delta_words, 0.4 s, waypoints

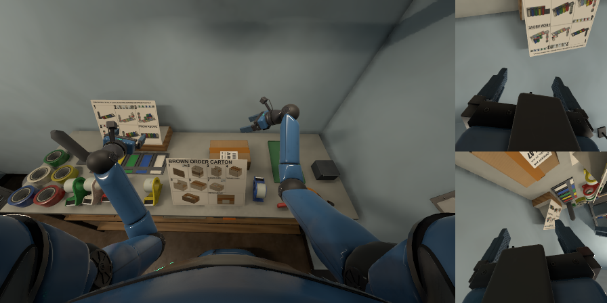R 103 538 599, -70 61 37, -50 -6 -86, 94. L -422 477 462, -17 40 90, -93 -35 -2, 94. Base. Head 0 52. Camera 904, 0 79 61, 100 0 0

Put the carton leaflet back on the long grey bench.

done
